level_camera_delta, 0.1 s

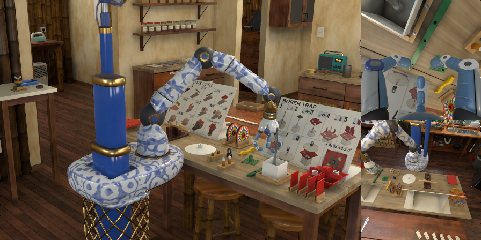R 386 669 1805, -2 100 0, -69 -1 72, 44, tips 0 -30 133, 26 14 132, -26 15 132. Base. Camera 751, 0 28 96, 100 -1 0

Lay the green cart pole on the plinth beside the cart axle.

R502524499500499499501t500500500i500500500m500501500 B500500500
